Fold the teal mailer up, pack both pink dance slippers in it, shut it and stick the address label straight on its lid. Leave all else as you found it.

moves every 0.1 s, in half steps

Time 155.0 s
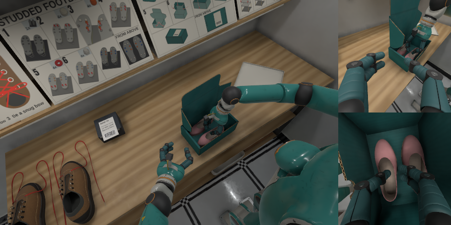C557 R531694346472595487455500589016t500483646i512515646m488518647e622651361 L493660310523546586597500474042t500530645i512471647m488471647e479592197

R510422503499500502500m500498499
R518412508495500504500
R538414522493498512500
R560424536487498523500
R583438549480498535500
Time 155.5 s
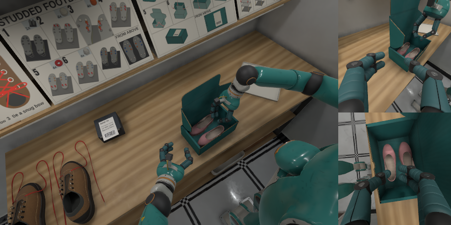C557 R539672351463591481455500589015t500483646i512515646m488516646e632645367 L493660310523546586597500474042t500530645i512471647m488471647e479592197

R596446558478498543500
R600450563476496546500
R599450565474496547500
R599452565474496547500
R598454567475496548500
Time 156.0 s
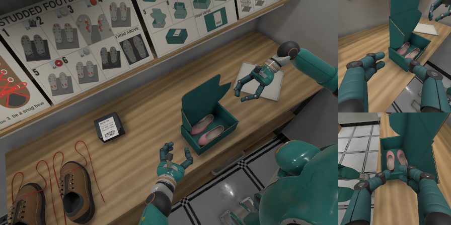C557 R565657368430561461452501588015t500483646i512515646m488516646e668654363 L493660310523546586597500474042t500530645i512471647m488471647e479592197

R594456565476498546500
R585460557476498542500
R565470543481498533500
R542482531487498523500
R519492515
